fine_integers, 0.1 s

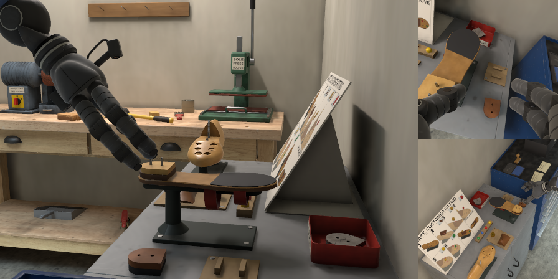R 787 -184 172, 68 -15 -72, -3 -98 18, 67, tips 0 -45 177, 15 44 178, -15 44 178. Base. Camera 867 -844 316, 3 98 -19, 100 -3 1
78748,-18378,17187,27554,589,10769,6684,0,-4520,17674,1517,4421,17793,-1517,4408,17817,0,0,0

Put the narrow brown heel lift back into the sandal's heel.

79177,-21443,13915,27492,890,11020,6745,0,-4542,17676,1517,4442,17788,-1517,4500,17826,0,0,0
